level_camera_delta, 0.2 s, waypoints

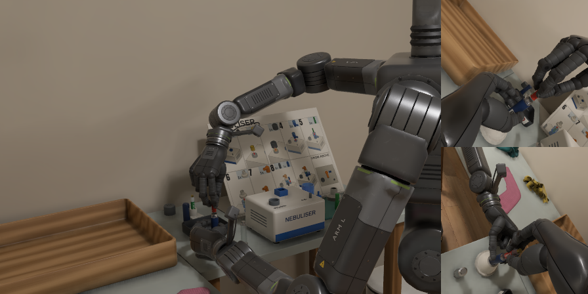R -37 460 1267, -1 100 1, -45 0 -89, 2, tips 15 39 124, 23 55 125, 6 55 125, -10 40 59, -21 40 54. L -41 524 1260, 23 10 97, 97 0 -23, 13, tips 15 -32 124, 24 -60 126, 6 -60 125, -10 -43 56, -22 -42 51. Base. Camera 600, -1 25 97, 100 5 0

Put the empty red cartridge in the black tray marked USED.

R499495501500500500498t501514495i498493498m500495498r500501498l500501498 L501503500499500500487t500477492i498512496m500510496r500500500l501501501
